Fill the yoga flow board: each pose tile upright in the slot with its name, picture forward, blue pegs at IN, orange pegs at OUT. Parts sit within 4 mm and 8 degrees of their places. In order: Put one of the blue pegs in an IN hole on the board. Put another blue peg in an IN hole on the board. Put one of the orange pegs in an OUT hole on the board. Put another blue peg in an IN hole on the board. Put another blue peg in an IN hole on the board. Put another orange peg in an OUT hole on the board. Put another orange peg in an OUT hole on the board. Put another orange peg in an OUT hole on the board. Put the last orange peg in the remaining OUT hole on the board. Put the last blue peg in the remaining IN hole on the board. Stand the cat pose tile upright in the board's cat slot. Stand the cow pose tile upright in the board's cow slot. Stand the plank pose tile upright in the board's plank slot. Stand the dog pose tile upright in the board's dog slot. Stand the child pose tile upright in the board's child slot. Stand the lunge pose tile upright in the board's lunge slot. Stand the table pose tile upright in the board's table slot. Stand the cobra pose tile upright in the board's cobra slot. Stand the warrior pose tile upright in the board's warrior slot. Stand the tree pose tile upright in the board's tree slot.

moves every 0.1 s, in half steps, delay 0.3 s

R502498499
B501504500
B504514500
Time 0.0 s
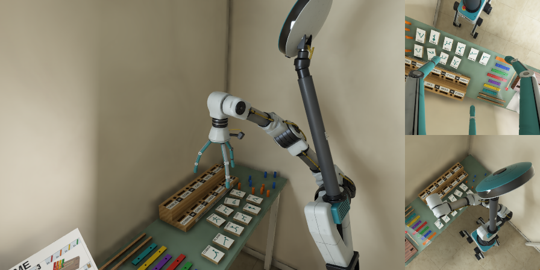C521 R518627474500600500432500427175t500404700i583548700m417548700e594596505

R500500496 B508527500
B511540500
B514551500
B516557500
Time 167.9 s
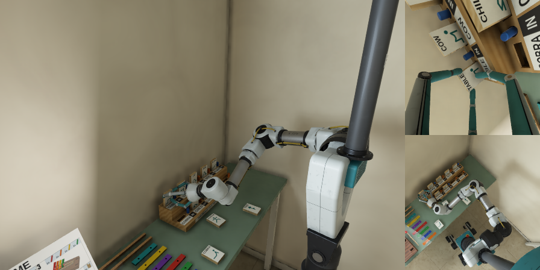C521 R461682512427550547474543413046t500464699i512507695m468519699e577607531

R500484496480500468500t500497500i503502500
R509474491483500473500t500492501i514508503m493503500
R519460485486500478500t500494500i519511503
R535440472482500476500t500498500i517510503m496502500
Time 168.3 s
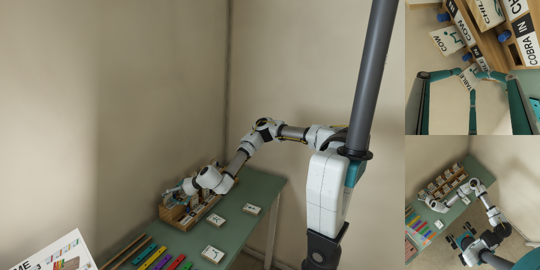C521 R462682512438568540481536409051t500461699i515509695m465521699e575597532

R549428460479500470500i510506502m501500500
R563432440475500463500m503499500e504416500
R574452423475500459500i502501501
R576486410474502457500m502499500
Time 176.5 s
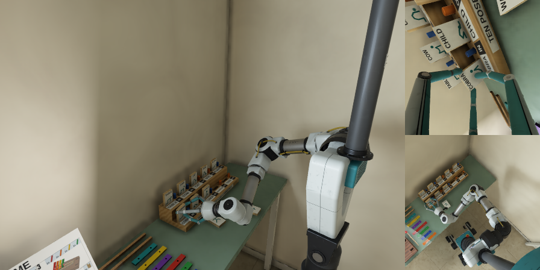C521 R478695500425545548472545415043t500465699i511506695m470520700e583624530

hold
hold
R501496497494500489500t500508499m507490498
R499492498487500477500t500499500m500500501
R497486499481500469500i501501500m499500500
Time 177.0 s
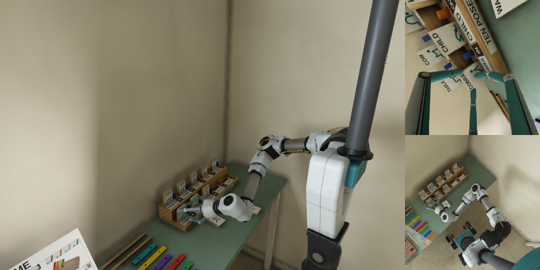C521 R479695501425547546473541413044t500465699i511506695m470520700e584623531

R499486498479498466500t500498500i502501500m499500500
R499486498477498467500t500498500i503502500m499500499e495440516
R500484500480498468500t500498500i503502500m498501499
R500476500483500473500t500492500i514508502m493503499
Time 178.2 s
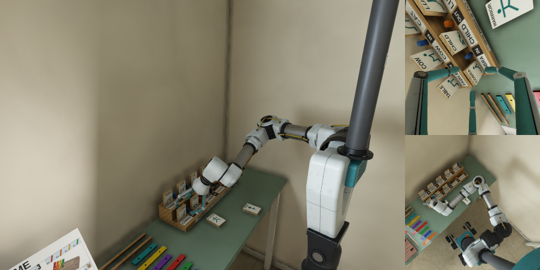C521 R483684501458588525487521403074t500456699i537521699m462522699e583596537

R554528516472506461500
R553534517472504461500
R551536518473504460500
R550540516473504460500
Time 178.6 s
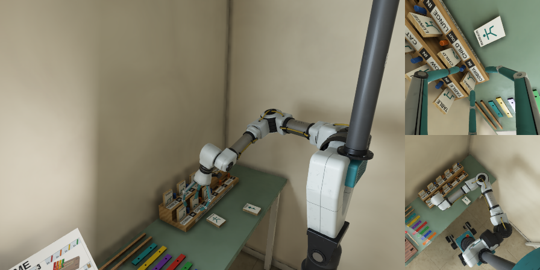C521 R494686503480597510487507401074t500456699i537521699m462522699e586591539

R549540514473504460500
R550542516472506461500
R548540517472506461500
R542538518472506461500
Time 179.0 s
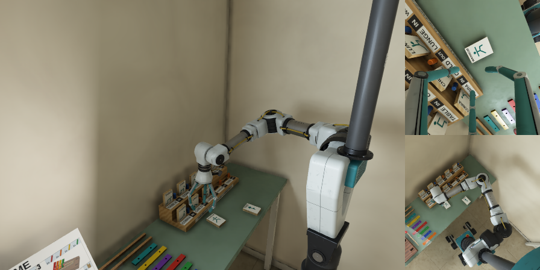C521 R504693505502600495485495401074t500456699i537521699m462522699e585594539

R536534515473504463500e464538472
R525524509479502470500
R518516504487502480500
hold
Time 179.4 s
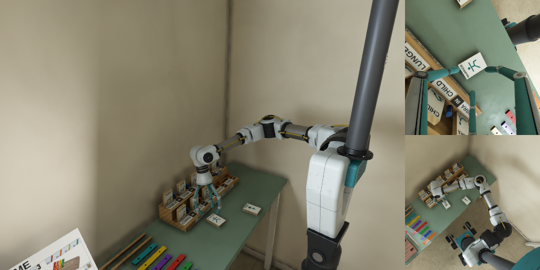C521 R513699507524595478479483404074t500456699i537521699m462522699e582600536

hold
hold
hold
R499510498
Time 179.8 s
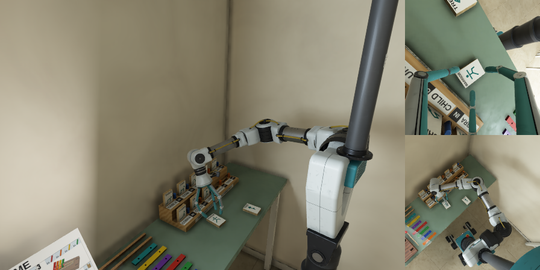C521 R515701508532591472477479405074t500456699i537521699m462522699e579603534

R499522498
R501532497
R501534497t500502500i498499500m502499500
R501528497t500508500i493496500m507496500
R501520497t500512500i490494500m510494500
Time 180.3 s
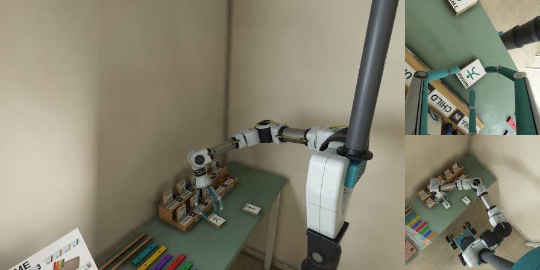C521 R515704508532591472477479405074t500456699i537521699m462522699e578605533

R499510498t500512500i490494500m510494500
Rt500498500i490494500m499500500
Rt500504499i497498499m506494499
Rt500509498i493496497m512489497
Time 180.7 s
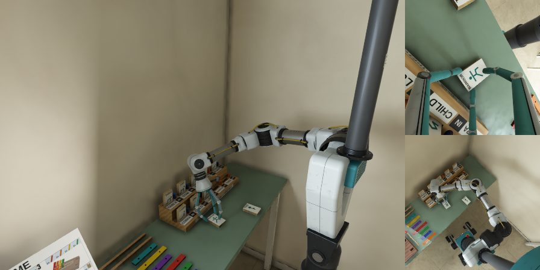C521 R515708508532591472477479405058t500464700i528516699m468521700e578607532

Rt500515497i489494496m517487496
hold
Rt500516497i492496498m517483495
Ri497498499m515481495
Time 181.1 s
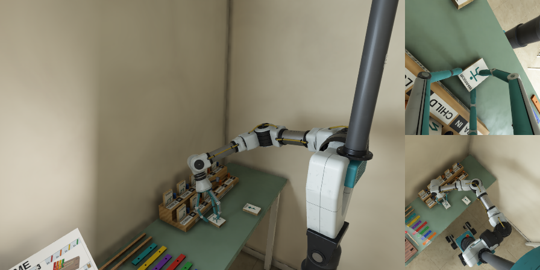C521 R515708508532591472477479405049t500465699i518510696m471521699e578607532

R503496496m514480495
hold
hold
R501496497m513479495
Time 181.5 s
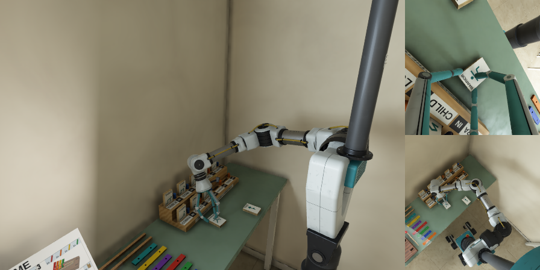C521 R515708508532591472477479405042t500466699i511506695m472522699e578607532

hold
hold
R501488497504500503500
R502476499507498508500
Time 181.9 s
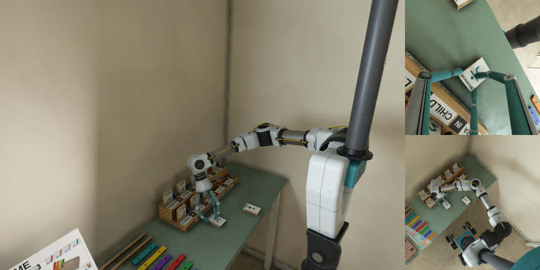C521 R516708508532591472477479405043t500466699i511506695m471522699e578607532

R507462505514498517500m513478495e540458535
R513450511522496527500
R517444523527496533500
R520446532529496536500
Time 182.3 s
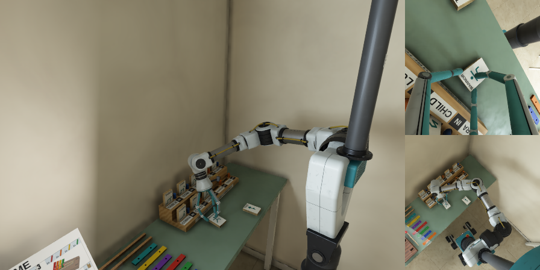C521 R516706508528593476478481404043t500466699i511506695m471522699e581604535

R520452544527496537500
R519458551527496537500
R519464556527494537500
R520470557529494536500e591478532
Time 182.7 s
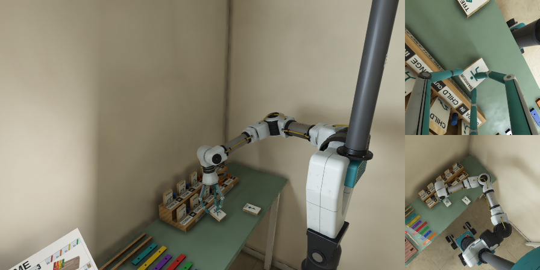C521 R517698515509599492483493402043t500465699i511506695m471521699e594595544

R519476560529496536500m513478495e592492527
R520480562529496536500e592504522
R519480563529496536500e597516519
R519482563529494536500e597522515
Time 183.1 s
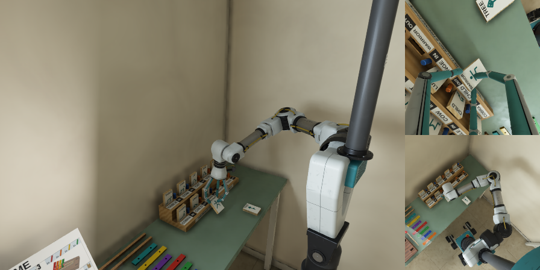C521 R519693526488599508486506401043t500465699i511506695m470521700e609591549

R518482566529496536500e597526510
R518482566530496538500e597530506
R516484566530496538500
R516484566530494538500
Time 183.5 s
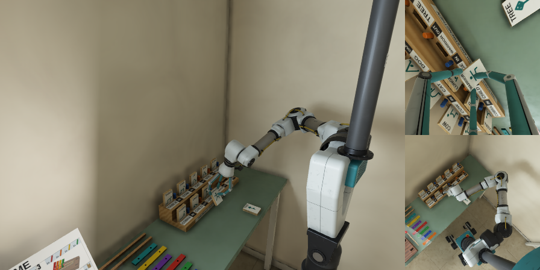C521 R520690538468592523486519403043t500465699i511506695m469520700e625594552

R514486567530494538500
R515490569532494537500
R515494572532496537500
R514500570532496537500
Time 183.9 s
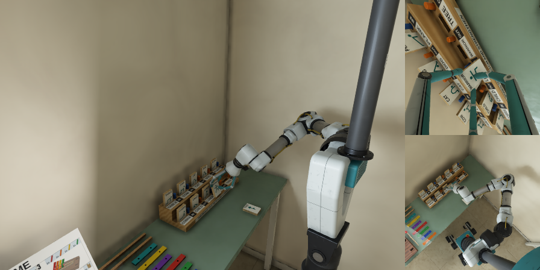C521 R522687551449578536483532407043t500465699i511506695m469520700e640600552

R511514562530496538500
R509526550529494536500
R507532530523494529500
R503526514518496520500
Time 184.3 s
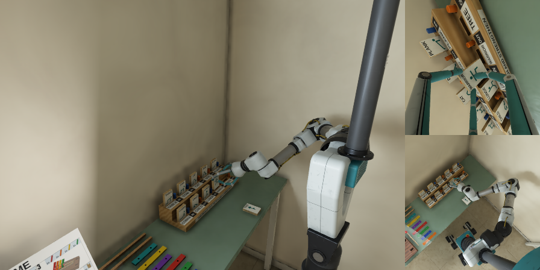C521 R523685564434558547476543413043t500465699i511506695m469520700e652608549

R501514502
hold
hold
hold
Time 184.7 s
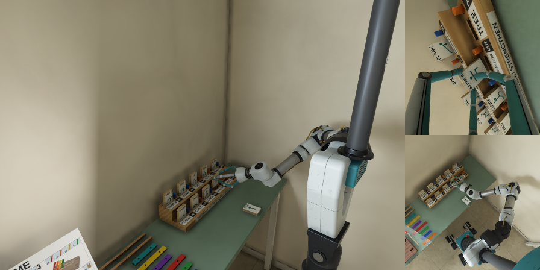C521 R523689568426544551472549417043t500465699i511506695m469520700e655616547

hold
R501494497498500492500
R500492496493502483500
R500488496491502475500
R499490494490502474500e480460513
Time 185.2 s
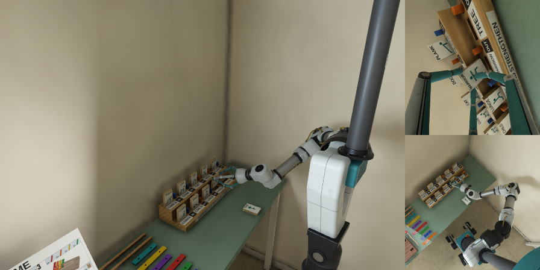C521 R523690568426543551472549418043t500465699i511506695m469520700e655616547

R501496493492502482500e485468510
R500502491
R500512491
R495516491
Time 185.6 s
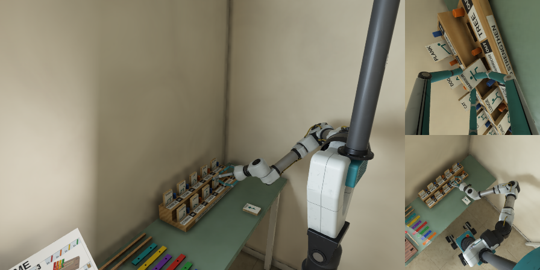C521 R524689568433555549478548415043t500465699i511506695m469520700e652611549

R496518493498500501500
R498516496494500501500
R505512504484500500500
R508510510477500499500
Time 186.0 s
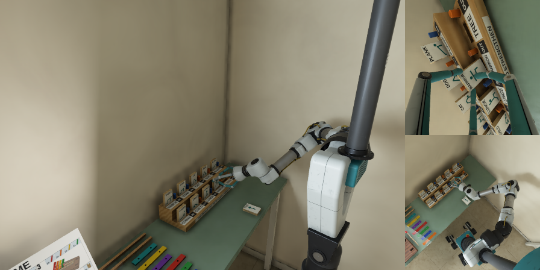C521 R523692567434557549478548415043t500465699i511506695m470520700e650611549

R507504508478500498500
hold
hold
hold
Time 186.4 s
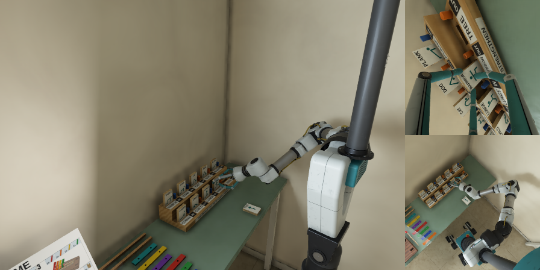C521 R524695568434562543478539410043t500465699i511506695m469520700e652610549

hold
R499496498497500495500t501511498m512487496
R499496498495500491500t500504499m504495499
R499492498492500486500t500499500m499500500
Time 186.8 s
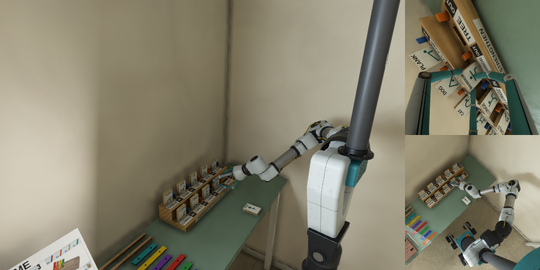C521 R524695568434563541478537410043t500465699i511506695m469520700e652609549

R499492498491500484500t500498500i501501500
R499490498490500485500t500498500i502501500m498500500
R500490496490500485500t500498500i503502500m498500500
R503478494490500485500t500495500i508505501m495502500
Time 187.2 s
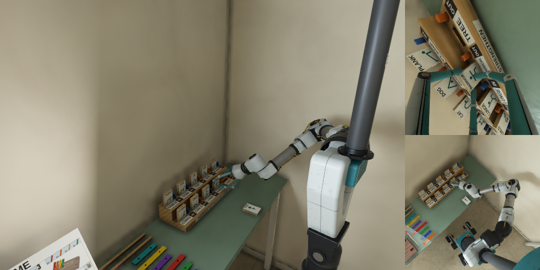C521 R524695568438568539480535408046t500463699i511506695m468522700e650606550

R510462492491500484500t500491501i518510504m493503500
R517436489487500477500t500494501i520512504m495501500
R523416483483500468500t500498500i516509503m499499500
R534404470477500462500t500502500m501498500
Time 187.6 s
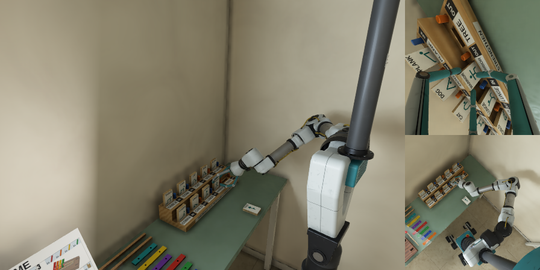C521 R525693567444575535483531406061t500457699i521512696m463523700e648600551

R547408456475498459500e498416501
R563432440472498458500i502501500
R571460429472498458500
R570492425472500458500
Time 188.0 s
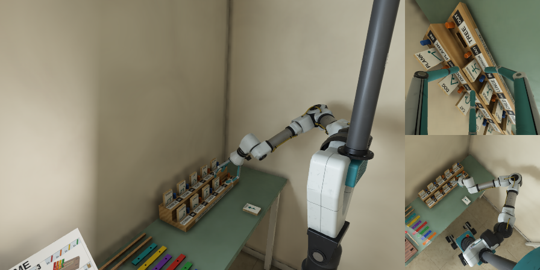C521 R532678562461589524489522403074t500456700i536521699m462522700e647585552

R568516424474500457500
R562530427474500457500e460480502
R561540428474500457500
R558546431474500457500
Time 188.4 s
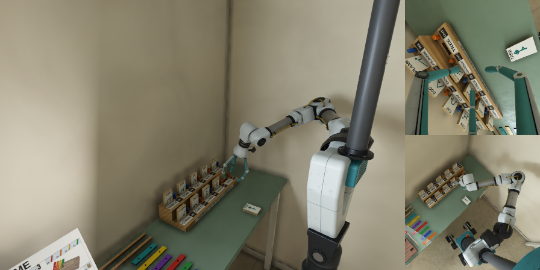C521 R544677551480597512493510401074t500456700i537521699m462522700e646579552

R556552435474500457500
R551560440475498459500
R545568445475500459500
R534572458475500459500
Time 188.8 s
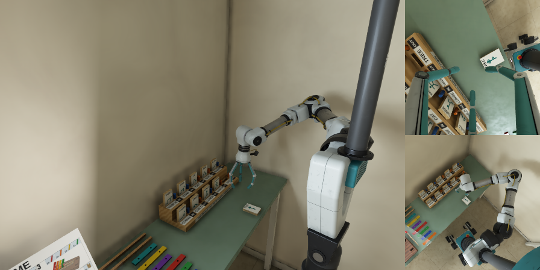C521 R555685539504600497494497400074t500456700i537522699m462522700e637578552

R521568472476500461500e410540495
R509554484481500469500e423534492
R501538490487500480500
R499520494492500490500
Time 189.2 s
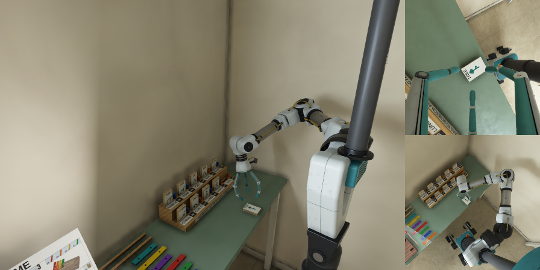C521 R563696531527595483492485402074t500456700i537522699m462522700e624583552

R501508497
hold
hold
hold
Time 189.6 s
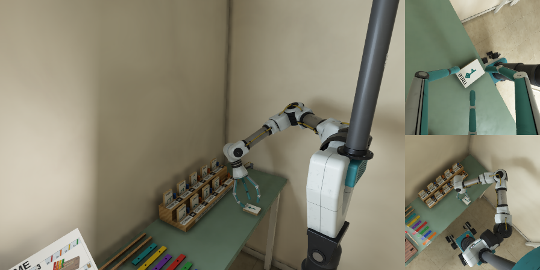C521 R564701530535591477490479403074t500456700i537522699m462522700e617587551

R501510497
R501524497
R501532497
R501534497502498499500t500503500i498499501m503498500
R501526497t500509500i493496501m507496500
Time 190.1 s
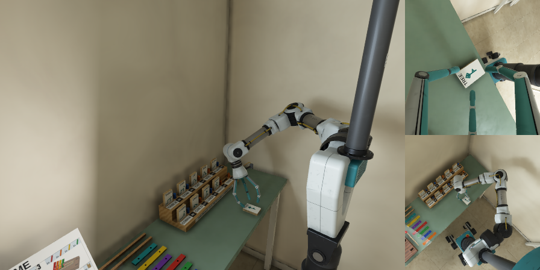C521 R564702530535591477490479403074t500456700i537522699m462522700e617588551

R501520497t500512500i490494500m511494500
R499510498500500500500t500512500i489494500m511494500
Rt500502499i499499499m501498499
Rt500506498i495497498m507492497
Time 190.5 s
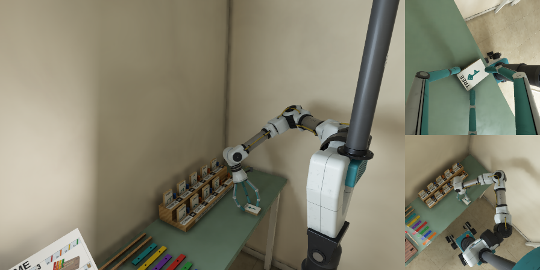C521 R564707530536591477491479403064t500462700i533519700m466520700e615591551

Rt500511497i490494497m513487496
Rt500515497i485492496m517485496
hold
R503492496501500502500m515484495
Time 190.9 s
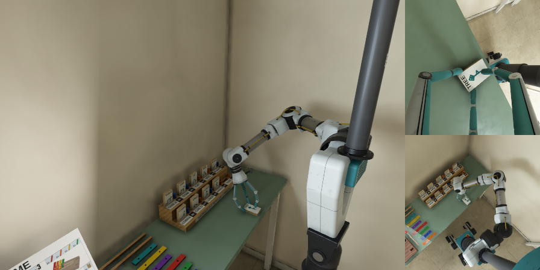C521 R564708530536591477491479403055t500465699i525514698m469521699e615591551

R503480496504500507500i499499500m513482496
R503464501510500515500m513481496e543468508
R503448505519498526500
R502438515526498534500
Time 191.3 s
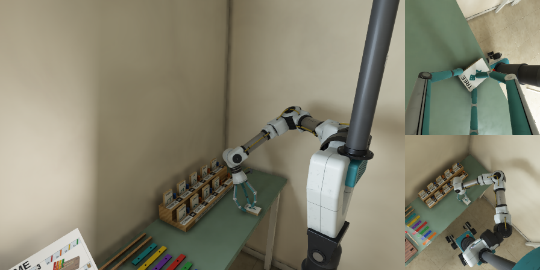C521 R564708530535591477491479403044t500466699i512508695m472522699e616591551

R498434526528496539500
R490440540529498541500m512480496
R484450550530498543500
R481462561530498543500e606524494
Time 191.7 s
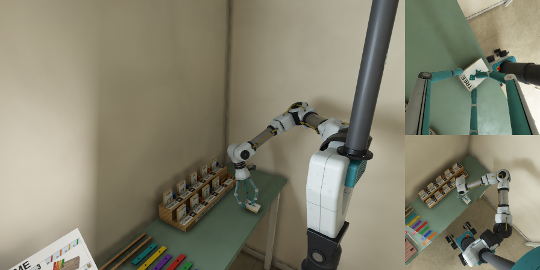C521 R564701532522597488494489401044t500466699i513507695m471522699e629584552

R479474566530496543500
R478482572530496543500
R476486573530498543500
R474488574530498543500
